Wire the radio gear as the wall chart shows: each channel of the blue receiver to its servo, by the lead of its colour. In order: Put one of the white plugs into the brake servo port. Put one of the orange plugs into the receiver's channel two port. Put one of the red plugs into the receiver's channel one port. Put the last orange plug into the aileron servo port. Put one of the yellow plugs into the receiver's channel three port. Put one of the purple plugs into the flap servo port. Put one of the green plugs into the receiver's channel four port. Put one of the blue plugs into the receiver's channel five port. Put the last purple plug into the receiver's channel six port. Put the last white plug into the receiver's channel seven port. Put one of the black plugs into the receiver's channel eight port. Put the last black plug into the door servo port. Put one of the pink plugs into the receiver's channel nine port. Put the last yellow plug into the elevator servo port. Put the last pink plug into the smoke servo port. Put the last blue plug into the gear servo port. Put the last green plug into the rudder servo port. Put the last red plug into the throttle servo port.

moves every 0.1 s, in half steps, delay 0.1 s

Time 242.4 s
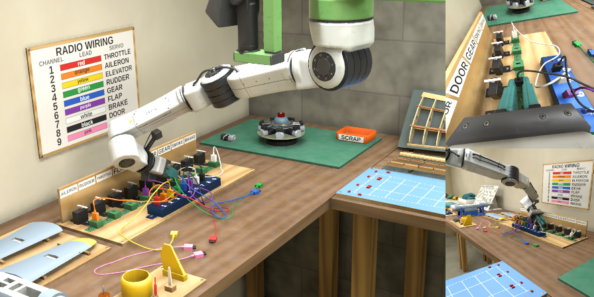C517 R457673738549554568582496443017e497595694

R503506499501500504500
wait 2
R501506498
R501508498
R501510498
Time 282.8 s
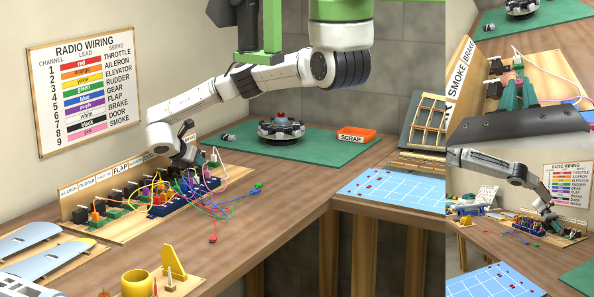C517 R477674767546557568582500443017e517594711

hold
R500496500500500500511
hold
hold
hold
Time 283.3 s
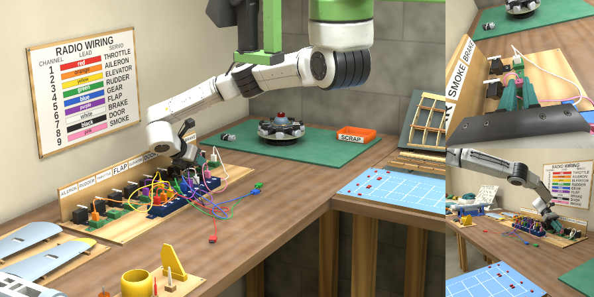C517 R477674767546558568583500444019e517594711

R501500498
hold
hold
hold
R495490490
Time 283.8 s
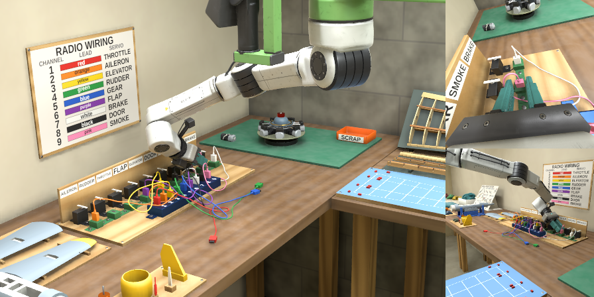C517 R477673767546557568583500444028e517594711

R486478479
R478462464500496500500
R477450451497492501500
R485440447492482504500
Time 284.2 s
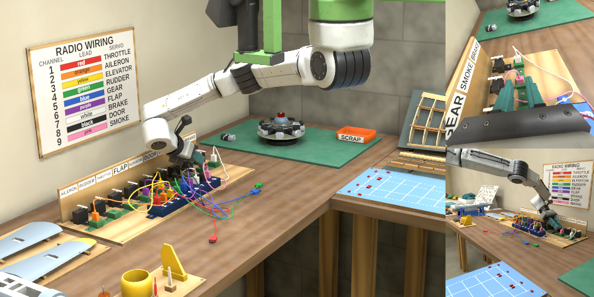C517 R474669762545557568583500445028e517590712

R494440450486468506500
R511450457479452508500
R526462464474442509500
R535476469471436506500
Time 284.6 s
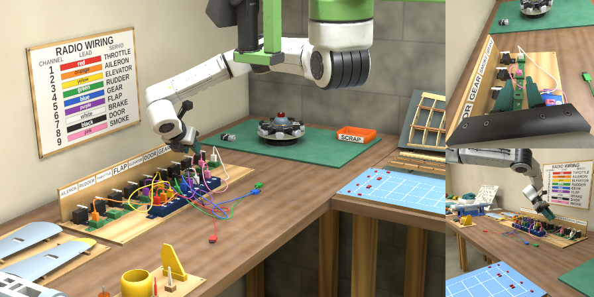C517 R472657752526566571594500466028e529577720

R539488470470434503500
R539496470469432499500
R538498472468430494500
R535500473469430491500
